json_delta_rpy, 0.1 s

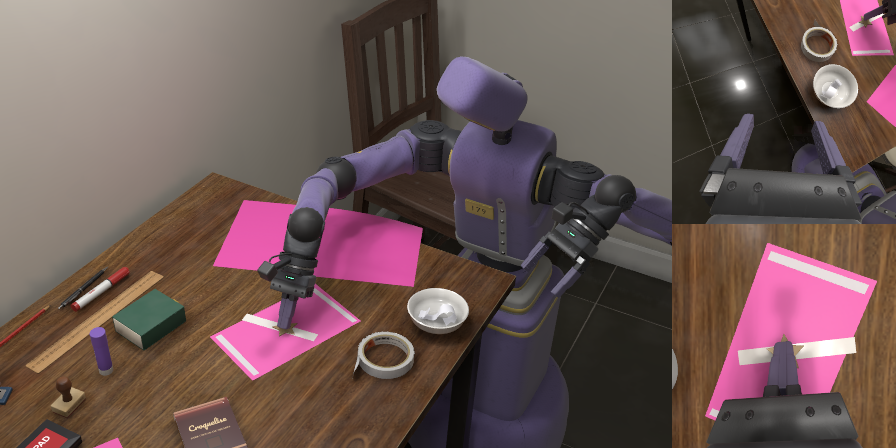R 617 -185 20, 54 7 -84, 13 -99 0, 0. L 416 208 148, 63 -36 -69, -50 -87 0, 68. Camera 1533 495 1044, -69 -43 -58, -52 85 -1

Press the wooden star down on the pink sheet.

{"right": {"position": {"x": 0.2, "y": -0.3, "z": -1.6}}}
